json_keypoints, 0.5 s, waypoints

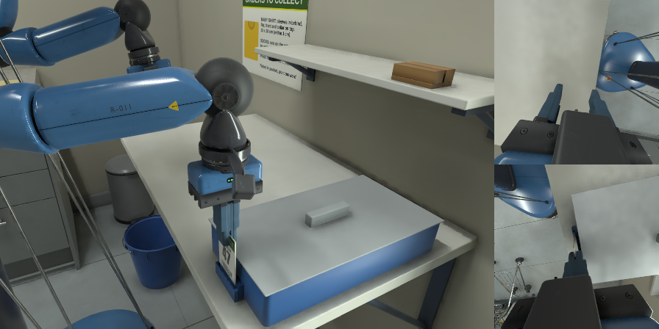R 381 -265 931, 0 1 -100, 98 20 0, 1. L 322 117 1004, 18 -18 -97, -98 -12 -16, 50. Base. Camera 286 -679 1257, 26 86 -44, 96 -29 1
{"right": {"points": [381.3, -265.9, 1051.3, 371.2, -267.3, 931.3, 391.7, -263.2, 931.3]}, "left": {"points": [300.2, 137.7, 1119.9, 287.6, 112.6, 998.1, 356.5, 120.9, 1009.6]}, "base": [0.0, 0.0, 0.000]}

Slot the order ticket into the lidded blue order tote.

{"right": {"points": [380.9, -265.7, 1043.4, 371.2, -267.0, 923.4, 390.8, -263.1, 923.4]}, "left": {"points": [300.4, 137.8, 1119.9, 287.7, 112.6, 998.1, 356.6, 120.9, 1009.5]}, "base": [-0.1, 0.0, 0.000]}
